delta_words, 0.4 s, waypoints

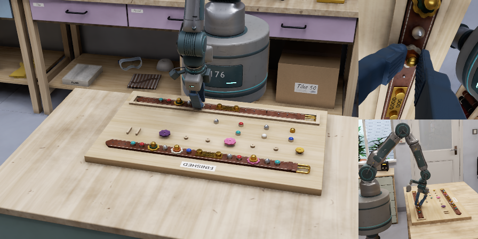R 41 837 1519, 9 95 31, 25 -33 91, 17. Camera 888, -2 51 86, 100 3 0

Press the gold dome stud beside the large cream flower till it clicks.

R left 2 up 16 near 6 tipnear 6 tipleft 1
